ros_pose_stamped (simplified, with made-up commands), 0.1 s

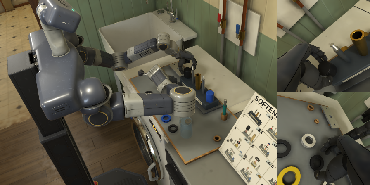R 471 78 897, 0 0 -100, 77 64 0, 51, tips 15 14 125, 24 80 125, 6 80 125, -10 40 66, -21 39 59. L 615 112 959, 0 -1 -100, -100 3 0, 42, tips 16 -19 124, 24 -75 126, 6 -76 125, -9 -40 63, -21 -39 57. Base. Camera 44 -940 1839, 20 74 -64, 92 -37 -15
right_pose: {position: {x: 0.4706, y: 0.0785, z: 0.8965}, orientation: {x: 0.425, y: 0.905, z: 0.000, w: 0.001}}
right_gripper: {position: 0.0510}
right_thumb: {thumb_x: 0.0152, thumb_y: 0.0136, thumb_z: 0.1247}
right_index: {index_x: 0.0236, index_y: 0.0797, index_z: 0.1252}
right_middle: {middle_x: 0.0061, middle_y: 0.0797, middle_z: 0.1253}
right_ring: {ring_x: -0.0095, ring_y: 0.0399, ring_z: 0.0663}
right_little: {little_x: -0.0211, little_y: 0.0395, little_z: 0.0591}
left_pose: {position: {x: 0.6148, y: 0.1116, z: 0.9590}, orientation: {x: 0.695, y: -0.719, z: 0.001, w: 0.002}}
left_gripper: {position: 0.0417}
left_thumb: {thumb_x: 0.0163, thumb_y: -0.0186, thumb_z: 0.1240}
left_index: {index_x: 0.0239, index_y: -0.0750, index_z: 0.1257}
left_middle: {middle_x: 0.0061, middle_y: -0.0755, middle_z: 0.1254}
left_ring: {ring_x: -0.0094, ring_y: -0.0402, ring_z: 0.0634}
left_little: {little_x: -0.0213, little_y: -0.0390, little_z: 0.0570}
base: {forward: 0.0000, left: 0.0000, turn_left: 0.000}

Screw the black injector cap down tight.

right_pose: {position: {x: 0.4706, y: 0.0785, z: 0.8964}, orientation: {x: 0.425, y: 0.905, z: 0.000, w: 0.001}}
right_gripper: {position: 0.0514}
right_thumb: {thumb_x: 0.0148, thumb_y: 0.0133, thumb_z: 0.1242}
right_index: {index_x: 0.0234, index_y: 0.0802, index_z: 0.1250}
right_middle: {middle_x: 0.0061, middle_y: 0.0806, middle_z: 0.1253}
right_ring: {ring_x: -0.0096, ring_y: 0.0399, ring_z: 0.0664}
right_little: {little_x: -0.0218, little_y: 0.0396, little_z: 0.0586}
left_pose: {position: {x: 0.6152, y: 0.1109, z: 0.9593}, orientation: {x: 0.847, y: -0.532, z: 0.000, w: 0.001}}
left_gripper: {position: 0.0387}
left_thumb: {thumb_x: 0.0148, thumb_y: -0.0211, thumb_z: 0.1245}
left_index: {index_x: 0.0239, index_y: -0.0710, index_z: 0.1257}
left_middle: {middle_x: 0.0061, middle_y: -0.0725, middle_z: 0.1254}
left_ring: {ring_x: -0.0099, ring_y: -0.0402, ring_z: 0.0655}
left_little: {little_x: -0.0212, little_y: -0.0391, little_z: 0.0591}
